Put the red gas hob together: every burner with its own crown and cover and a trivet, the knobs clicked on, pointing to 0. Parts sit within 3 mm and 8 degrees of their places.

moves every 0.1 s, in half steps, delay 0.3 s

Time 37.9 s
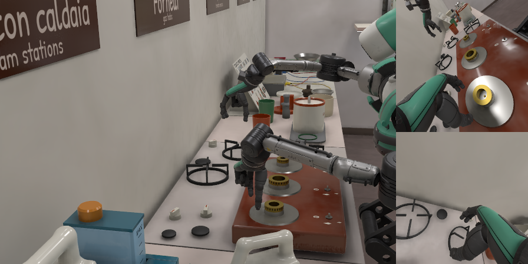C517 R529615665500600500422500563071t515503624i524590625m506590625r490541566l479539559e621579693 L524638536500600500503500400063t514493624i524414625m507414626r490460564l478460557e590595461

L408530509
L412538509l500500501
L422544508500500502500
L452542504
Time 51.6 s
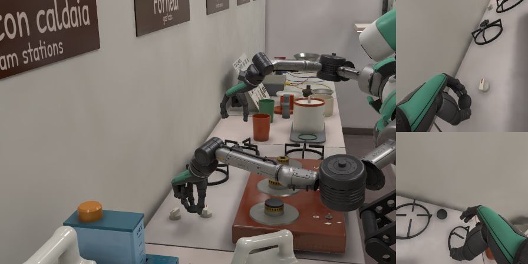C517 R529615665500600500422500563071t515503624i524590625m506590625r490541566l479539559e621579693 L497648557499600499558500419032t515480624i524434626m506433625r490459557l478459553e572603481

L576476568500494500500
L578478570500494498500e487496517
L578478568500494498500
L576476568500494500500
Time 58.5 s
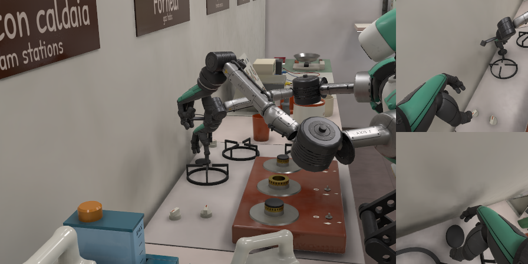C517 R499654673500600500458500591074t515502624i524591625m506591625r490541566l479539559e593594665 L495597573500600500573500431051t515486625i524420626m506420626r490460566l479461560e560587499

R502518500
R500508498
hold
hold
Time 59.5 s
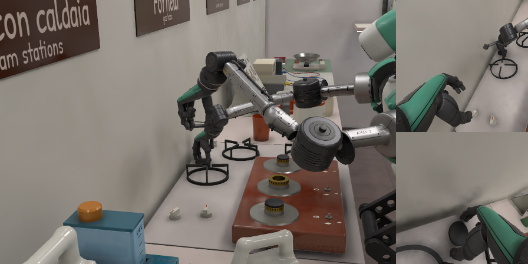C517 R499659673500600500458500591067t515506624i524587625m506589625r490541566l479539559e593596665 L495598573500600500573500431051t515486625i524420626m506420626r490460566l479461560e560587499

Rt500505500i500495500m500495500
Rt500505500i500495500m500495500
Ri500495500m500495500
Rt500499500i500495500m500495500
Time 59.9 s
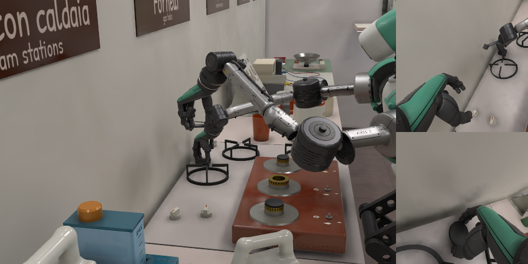C517 R499659673500600500458500591058t515510624i524582625m506584625r490541566l479539559e593596665 L495598573500600500573500431051t515486625i524420626m506420626r490460566l479461560e560587499

Rt500499500i499500500m500496500
Rt500505500i499498500m500499500
Rt501513499i499496499m500498499r500500498l500501498
Rt501520498i499492499m500495499r500500497l501500497
Rm500493499
R502490502t501519498i500490499m500491499r500500497l501500497
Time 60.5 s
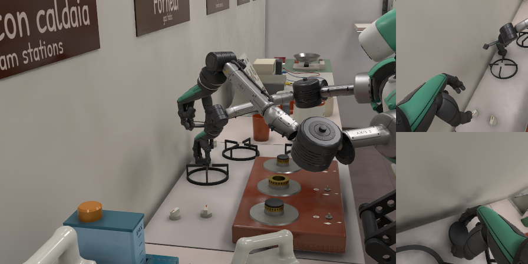C517 R499659673500600500458500591055t515510624i524581625m506580625r490541566l479539559e593596665 L495598573500600500573500431051t515486625i524420626m506420626r490460566l479461560e560587499

R502474500r500500497
R505446492l500500498
R516420479500496502500r500500497l500500498
R535420457500492502500
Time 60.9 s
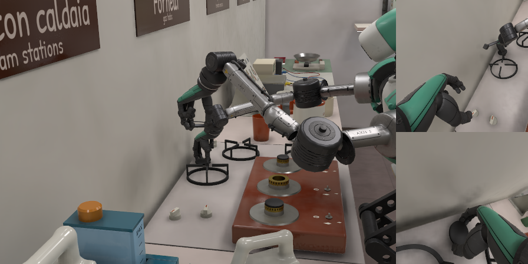C517 R499657673500600500458500591052t515513624i524580625m506580625r491540562l479539555e594595666 L495598573500600500573500431051t515486625i524420626m506420626r490460566l479461560e560587499

R553442436500488500500r499500497l500501498
R564466421500486498500
R567480414500484498500
R567484410500484498500r500501499l500501499
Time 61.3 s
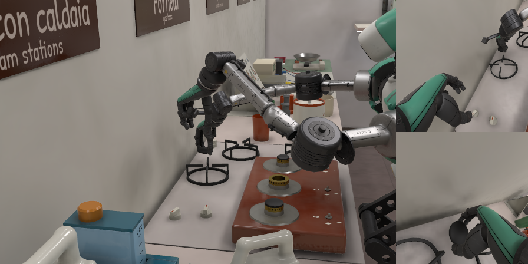C517 R505643666499600500455499589052t515513624i524580625m506580625r491540559l479539553e598589674 L495597573500600500573500431051t515486625i524420626m506420626r490460566l479461560e560587499

R565486408498484498500
R565484408498482498500
R563484407500482498500m500491498r500501499l500501499
R561484407500482498500
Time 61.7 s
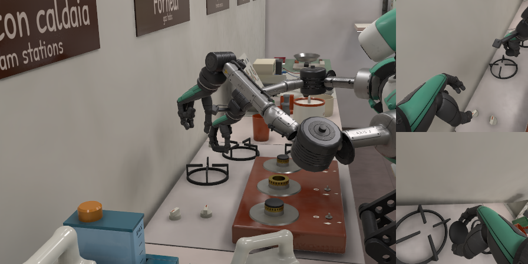C517 R520638646499600501443499582052t515513624i524580625m506580625r490541557l478541552e602588678 L495598573500600500573500431051t515486625i524420626m506420626r490460566l479461560e560587499

R558484405498482498500
R556484403498482498500i498490499r500501499
R554482401500480500500
R550482402500480500500e471470462
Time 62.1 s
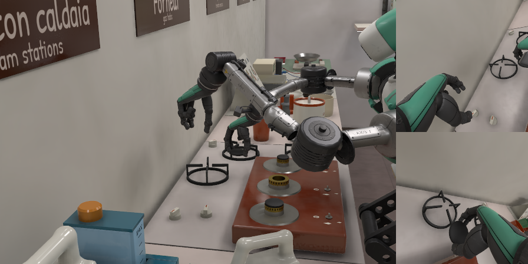C517 R533635626499600500433499574052t515513624i524580625m506580625r490542556l478542551e601587677 L495598573500600500573500431051t515486625i524420626m506420626r490460566l479461560e560587499

R548482402500480498500e468452452
R546482402500480498500e470448446
R544482400498480498500e471448438
R540486402498480498500e473460436
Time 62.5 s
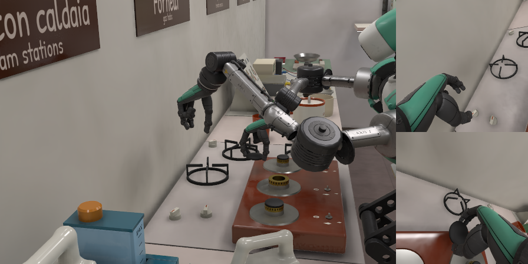C517 R543632608499600501424499565052t515513624i524580625m506580625r490542556l478542551e595581669 L495598573500600500573500431051t515486625i524420626m506420626r490460566l479461560e560587499

R537496407500480500500
R526508428500484500500
R513526463
R505526488
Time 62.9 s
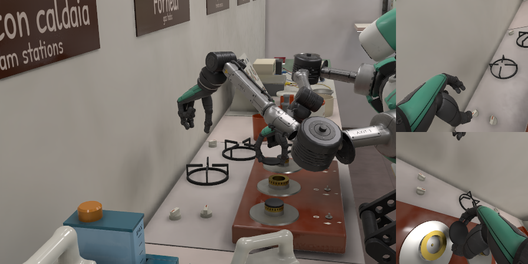C517 R552629587500600500415499553052t515513624i524580625m506580625r490542556l478542551e589573655 L495598573500600500573500431051t515486625i524420626m506420626r490460566l479461560e560587499

R502514500
R500502500498498500500
R500498500
hold
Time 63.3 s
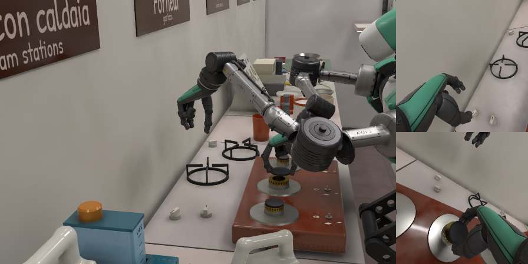C517 R555634579500600501412499548052t515513624i524580625m506580625r490542556l478542551e587575651 L495598573500600500573500431051t515486625i524420626m506420626r490460566l479461560e560587499

hold
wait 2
R496502500
R492504499
R494510498
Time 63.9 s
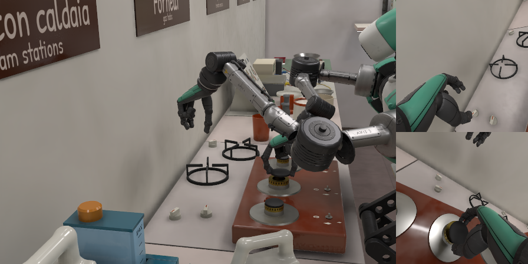C517 R555634579500600500412500547052t515513624i524580625m506580625r490542556l478542551e587575651 L495598573500600500573500431051t515486625i524420626m506420626r490460566l479461560e560587498

R498514500
R500514500
R500512500
hold
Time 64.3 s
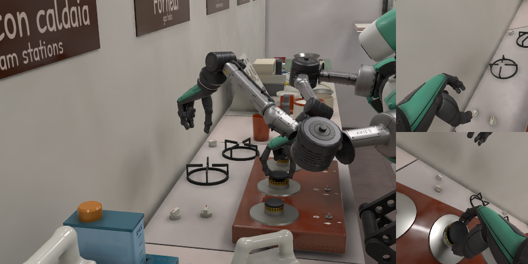C517 R554636579500600500412500547052t515513624i524580625m506580625r490542556l478542551e587576651 L495598573500600500573500431051t515486625i524420626m506420626r490460566l479461560e560587498

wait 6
Rt500509499i500495500m500496499
R502500500t500501500i500499500m500499500
Rt500499500i500501500m500501500
R500498500t500498500i500502500m500502500
R500494500t500498500i500502500m500502500
R500488500t500498500i500503500m500503500
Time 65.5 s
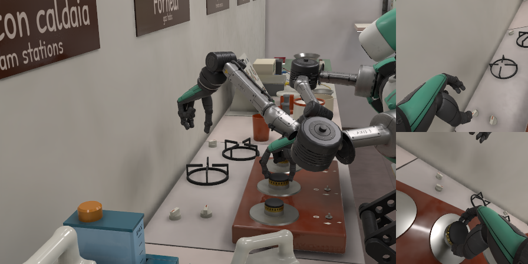C517 R554638579499600500412500548055t515511624i524581625m506581625r490542556l478542551e587577651 L495598573500600500573500431051t515486625i524420626m506420626r490460566l479461560e560587499

R502486500t500493500i500508500m500508500r500500503l500499503
R502486500t500494500r500499504
Rr500498507l501498506
Rl500499504
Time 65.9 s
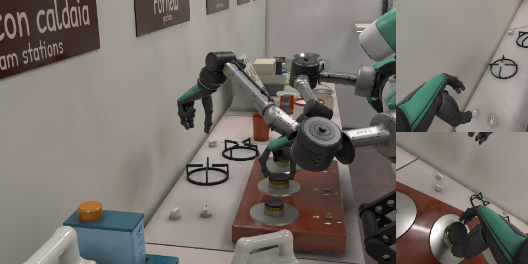C517 R554636579500600500412500547062t515508625i524585625m506585625r490542556l478541551e587576651 L495598573500600500573500431051t515486625i524420626m506420626r490460566l479461560e560587499

Rr500500504l500500503
Rr500500502l500500502
Rr500500502
Rt500499500i498503500m500495499
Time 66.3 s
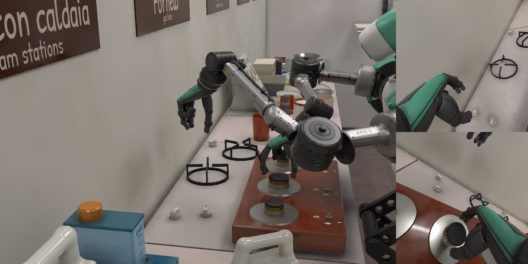C517 R554635579500600500412500548071t515503624i524590625m506590625r490541564l478540558e587575651 L495598573500600500573500431051t515486625i524420626m506420626r490460566l479461560e560587499

Rt500494500i496508500m499475490
Rt500489499i493512499m499460472l501500501
Rt500487499i493512499m500462457r500500501
Rt500490498i495508498m501478464
Rm501493481
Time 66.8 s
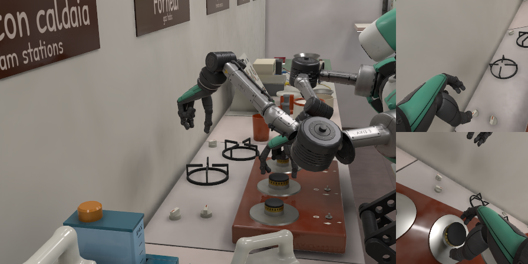C517 R554635579500600500412500548068t515498624i520598625m505565615r490541565l478540558e587575651 L495598573500600500573500431051t515486625i524420626m506420626r490460566l479461560e560587499

Rm501498493
Rm500500494
Rt502500500m500500495
hold
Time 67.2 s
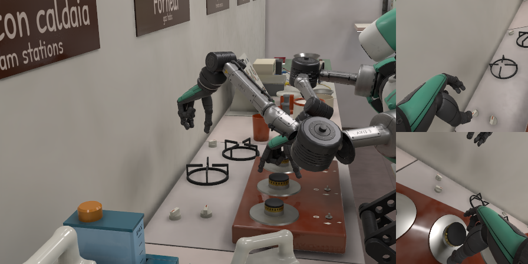C517 R554635579500600500412500547071t515488623i515606623m506544579r490541566l479540559e587575651 L495598573500600500573500431051t515486625i524420626m506420626r490460566l479461560e560587499

hold
hold
hold
hold
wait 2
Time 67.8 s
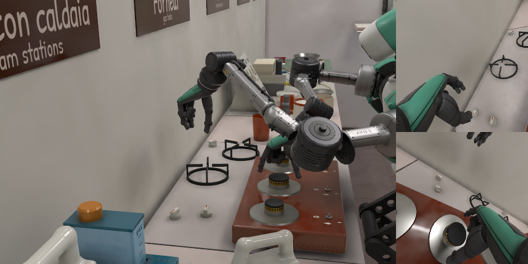C517 R554635579500600500412500547071t517488623i515606623m506544574r490541566l479540559e587575651 L495598573500600500573500431051t515486625i524420626m506420626r490460566l479461560e560587499

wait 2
R499486510t498508502i500489502
R496472526t498514502i500488502
R489474559500498500500t499515501
R485484587500496500500t500504500i500494500
R484492604500494500500t500503500i500495500
R487498607500494500500t500504500i500494500
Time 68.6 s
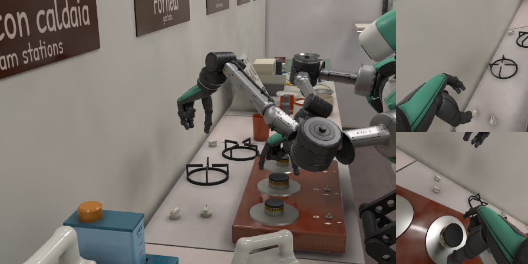C517 R553631583499600500412500547056t515498625i515595625m506544574r490541566l479540559e590573657 L495598573500600500573500431051t515486625i524420626m506420626r490460566l479461560e560587498

R491500609502494500500t500510501i500492501m500500498r500500498l500500499
R497500609502494500500t500501500i499500500m501500500r500499500l500500501
R503500608500494500500i500502500m500500501r500500501
R509500608500494500500m500500501
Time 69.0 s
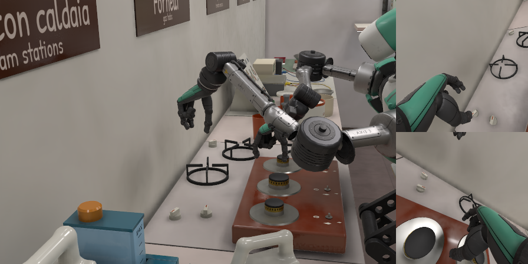C517 R550630605500600500410500544047t515504625i515589625m506544574r490541566l479540559e602573677 L495598573500600500573500431051t515486625i524420626m506420626r490460566l479461560e560587498

R517500607500494500500
R523500607500494500500i500501500
R531500604502494500500
R538500601502494500500
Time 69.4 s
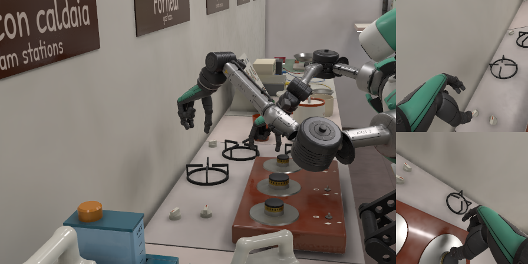C517 R551630632500600500408500538047t515504625i515589625m506544574r490540566l479540560e622576693 L495598573500600500573500431051t515486625i524420626m506420626r490460566l479461560e560587498

R546500597500494500500
R554500594500494500500
R560500591502494500500
R565502587
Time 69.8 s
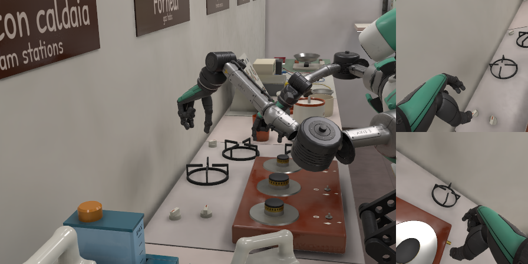C517 R559630654500600500406500534048t515504625i515590625m506544574r490541566l479540560e647581702 L495598573500600500573500431051t515486625i524420626m506420626r490460566l479461560e560587498

R569504583500496500500
R571512579500494500500e618526468
R566530573500494500500e601528464
R557546562e581522461
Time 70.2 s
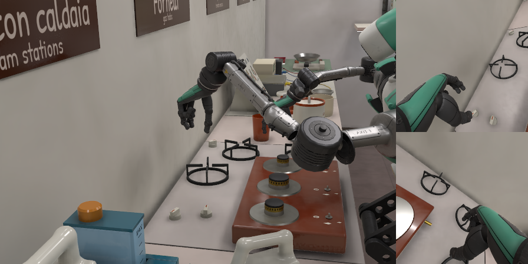C517 R571631670500600500405500531048t515504625i515590625m506544574r490541566l479540560e674586700 L495598573500600500573500431051t515486625i524420626m506420626r490460566l479461560e560587498

R535546539500498500500e546510476
R515542515
R502524504
hold
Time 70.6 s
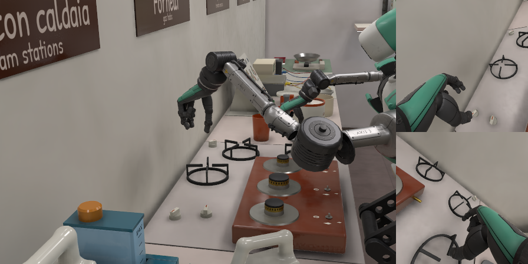C517 R584638685499600500404500527048t515504625i515590625m506544574r490541566l479540560e692590693 L495597573500600500573500431051t515486625i524420626m506420626r490460566l479461560e560587499

hold
hold
hold
hold
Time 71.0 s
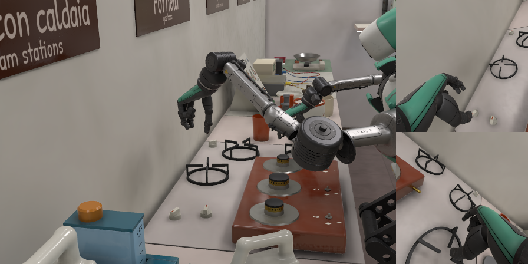C517 R585643686500600500404500527048t515504625i515590625m506544574r490541566l479540560e692590693 L495598573500600500573500431051t515486625i524420626m506420626r490460566l479461560e560587498

hold
R502504498
R506512498
R508524497
R506530498500500498500
R504526500
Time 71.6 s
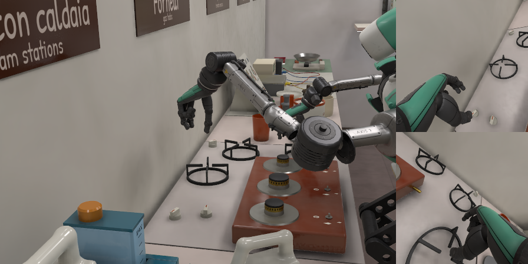C517 R585645686500600500404500527048t515504625i515590625m506544574r490541566l479540560e693590692 L495598573500600500573500431051t515486625i524420626m506420626r490460566l479461560e560587498

R502518500
hold
R500502500
hold
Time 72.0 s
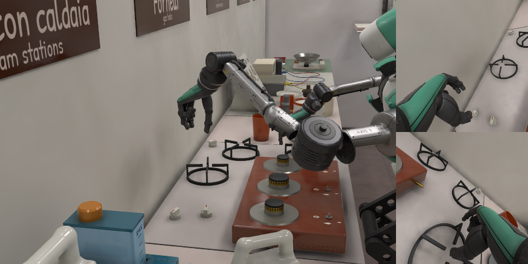C517 R586650685501600500404501527048t515504625i515590625m506544574r490541566l479540560e693589693 L495598573500600500573500431051t515486625i524420626m506420626r490460566l479461560e560587498

hold
Rt500502500i500498500
Rt500504500i500496500
Ri500495500
Rt500504500i500495500
Rt500504500i500495500
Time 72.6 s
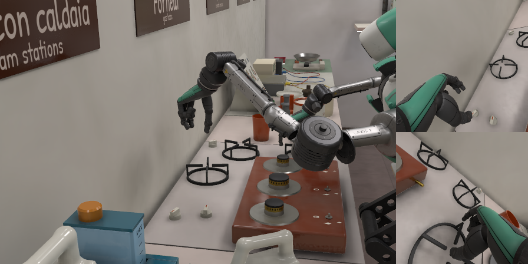C517 R586650685501600500404501527045t515505625i515588625m506544574r490541566l479540560e692589693 L495598573500600500573500431051t515486625i524420626m506420626r490460566l479461560e560587498

Ri500495500
Rt500503500i500495500
Rt500503500i500495500
Rt500504500i500501500
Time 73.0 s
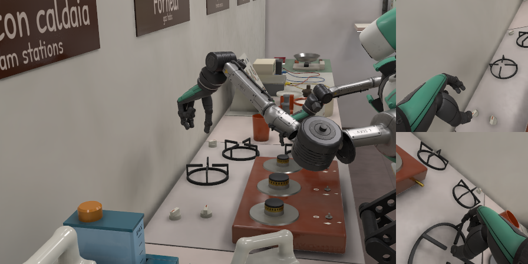C517 R586650685501600500404501527037t515510625i515582626m506544574r490541566l479540560e692589693 L495598573500600500573500431051t515486625i524420626m506420626r490460566l479461560e560587498

Rt500507499i500493499m500500499r500500499l500500499
Rt501516499i502484498m500500497r500500497l500500497
Rt501522497i502475496
Rm500500497r500500497l501500497
Rt501524496i502475495m500500497r500500497l501501498
Rt502525496m500500497l501501498
Rm500500497r500500497l500500498
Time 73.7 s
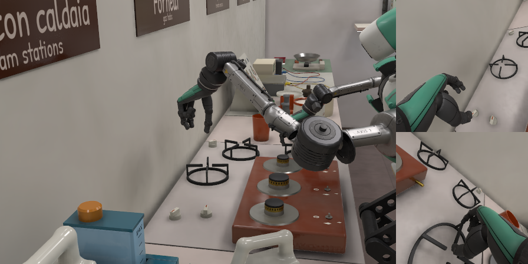C517 R586650686501600500404501527034t515512625i515579625m506544572r490540564l479540557e692589693 L495598573500600500573500431051t515486625i524420626m506420626r490460566l479461560e560587498

Rm500500497r500500497l500500498
R500498500
R500488500m500500497r500501497l500501498
R498476498
